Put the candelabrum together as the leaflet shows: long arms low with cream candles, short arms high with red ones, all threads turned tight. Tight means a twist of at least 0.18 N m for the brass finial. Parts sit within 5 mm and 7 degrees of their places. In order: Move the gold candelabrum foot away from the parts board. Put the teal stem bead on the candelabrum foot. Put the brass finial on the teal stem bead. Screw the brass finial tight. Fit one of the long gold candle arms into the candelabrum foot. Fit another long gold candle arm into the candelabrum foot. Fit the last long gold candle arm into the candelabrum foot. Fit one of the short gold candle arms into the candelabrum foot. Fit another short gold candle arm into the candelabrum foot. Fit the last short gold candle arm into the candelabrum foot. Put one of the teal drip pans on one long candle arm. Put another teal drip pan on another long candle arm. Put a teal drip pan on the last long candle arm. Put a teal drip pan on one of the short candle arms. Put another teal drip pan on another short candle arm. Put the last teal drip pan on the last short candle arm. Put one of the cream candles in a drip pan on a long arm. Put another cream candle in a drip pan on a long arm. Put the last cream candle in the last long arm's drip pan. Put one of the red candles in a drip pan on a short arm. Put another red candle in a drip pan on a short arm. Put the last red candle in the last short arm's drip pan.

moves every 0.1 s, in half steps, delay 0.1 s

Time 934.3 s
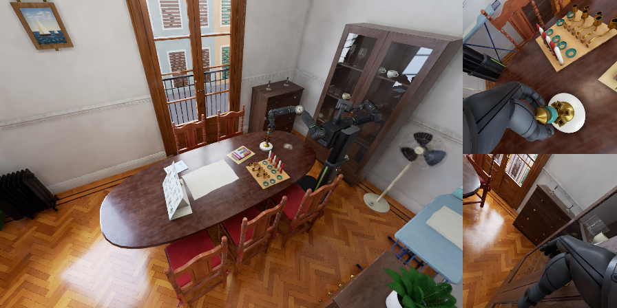C542 R881795779500600500448500585080t513490603i518589604m503590605r489590602l476588586e879751688 L614816709475592529442462572037t513485605i520436605m505436606r491466556l482467550e679743693

Lt500495500i500504501m500506500
hold
Lt500495500i500505500m500506500
Lt500495500i500507500m500506500
Lt500500499i500507500m500506500
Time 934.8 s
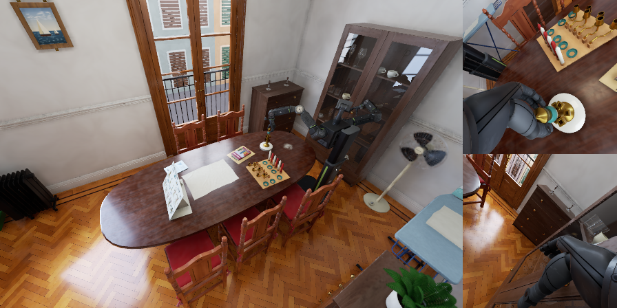C542 R881795779500600500448500585080t513490603i518589604m503590605r489590602l476588586e879751688 L614816709476593529442462572027t513481605i520440606m505443606r491466556l482467550e679743693

Lt500501500i500507500m500506500
Li500507499m500501499
Li500507499
L498500498t500494499i499503499m500504498
Lt501489498i499504499m500507498r500500498l501499498
Lm500507498
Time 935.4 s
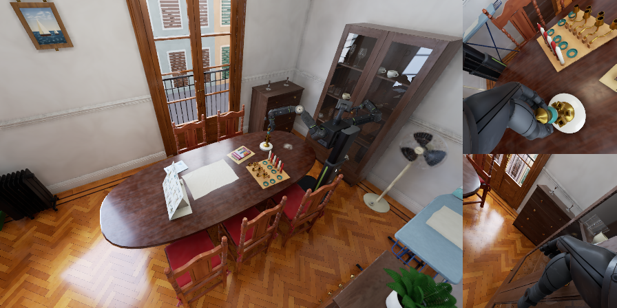C542 R881795779500600500448500585080t513490603i518589604m503590605r489590602l476588586e879751688 L614816709476593529442462572022t513482605i520448606m505446606r491466555l482467550e679743693

Lt501488497i499505498m500508497r500500497
L498500498500506500500l500500498
L498500496500518500500r500500498
L498500496502536500500t501489498m500508498r500500498l500500498
L496500496502556500500e506484494
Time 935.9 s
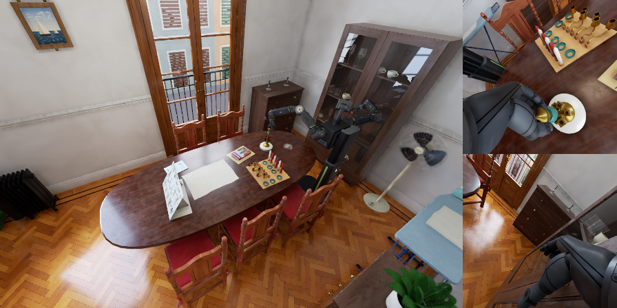C542 R881795779500600500448500585080t513490603i518589604m503590605r489590602l476588586e879751688 L614816709479593531448463577021t514481604i521448605m505446605r492466552l482467547e679743693

L494500496500578500500t500488497i498506498r500500498l500499498
L492500496500600502500t499489498i499505499r500500498e510474488
L492500498500618502500t498489498r500500498l500499498e513468484
L492500498500628500500r500499498e513468484
L494500500500636500500t498488497l500499498e514470486
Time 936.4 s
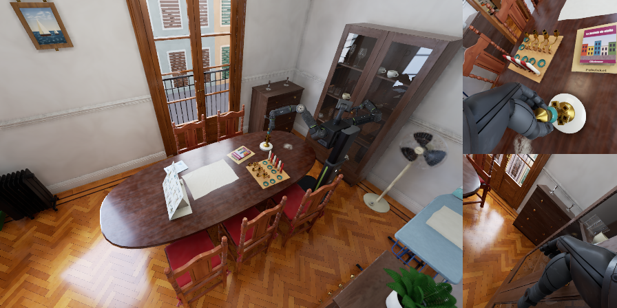C542 R881795779500600500448500585080t513490603i518589604m503590605r489590602l476588586e879751688 L614816709505593537512463592021t514481605i520448606m505446606r492466549l482465544e681738691

L494500502500638500500t498487497i499506498m500508497
L496500502500640500500t499485496i498507497r500499499e512478490
L498500504500638500500t499484496m500509496e508482488
L500500504500638500500t498485496r500499499e504486490
L500500504500638500500i499507498e497488484
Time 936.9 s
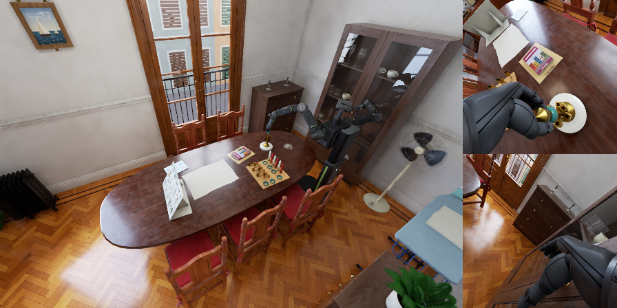C542 R881795779500600500448500585080t513490603i518589604m503590605r489590602l476588586e879751688 L613816709534593515585463538020t514480604i520448605m505446606r492465547l481465543e683733688

L502500502500640500500e489488482
L504500502502640500500e483492479
L504500500502640500500e477496479
L506500500500638498500e475504483
L506500498500638498500e474510491
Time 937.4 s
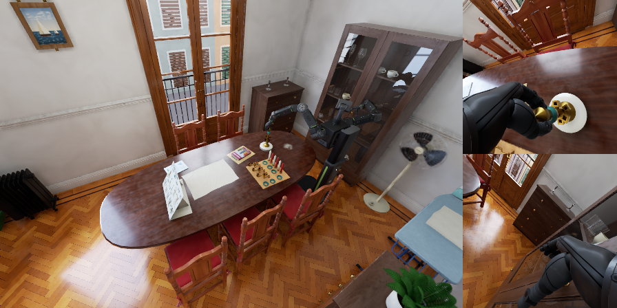C542 R881795779500600500448500585080t513490603i518589604m503590605r489590602l476588586e879751688 L614816710530593478577463448020t514480604i520448605m505445606r492464547l482465542e680732685

L506500498500640498500e478520501
L506502496500640498500e482528511
L506502494500640498500e482532511
L506502494500640498500e480532511
L506502492498640496500
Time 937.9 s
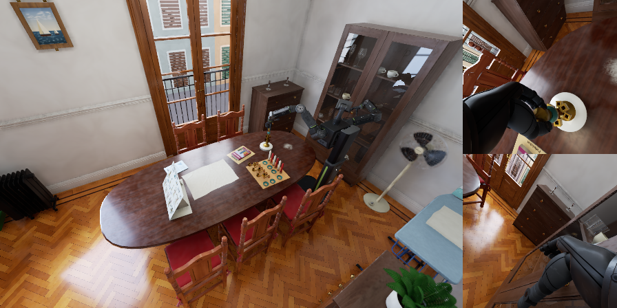C542 R881795779500600500448500585080t513490603i518589604m503590605r489590602l476588586e879752688 L614816710496593463496463407020t513479604i520447605m505445606r492464547l482465542e676736686

L506502490498636498500
L504502490498628498500
L502502490498614498500
L500500490498596498500
L500500492498574498500
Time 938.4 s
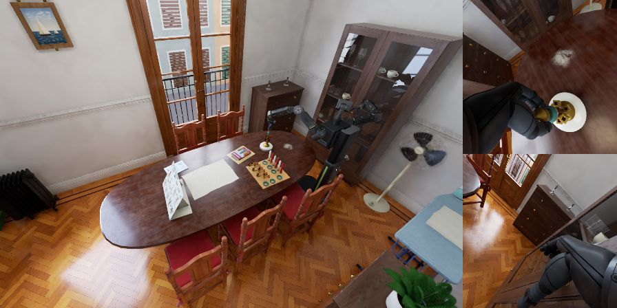C542 R881795779500600500448500585080t513490603i518589604m503590605r489590602l476588586e879751688 L614816709469593479425462445020t513480604i520448605m505445606r492464547l482465542e672739684

L500502492498552500500
L498502494498534500500
L498500494
hold
hold
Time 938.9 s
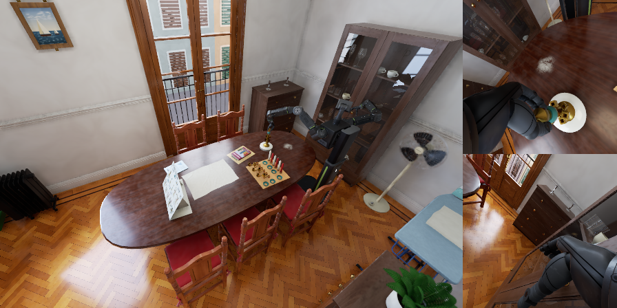C542 R881795779500600500448500585080t513490603i518589604m503590605r489590602l476588586e879751688 L614816709465593487414463466020t513480604i520448605m505445606r492464547l482465542e671740684

hold
Lt499493499i499504499m500506499
Lt501500500i500501500m500501500
Lt500501500i500499500m500499500
Lt500501500i500498500m500498500
Lt500502500i500498500m500497500
Lt500503500i500498500m500497500
Lt500506500i500489499m500491499r500500502l500501503
Lt500504500i499490499m500493499r500501503l500501502
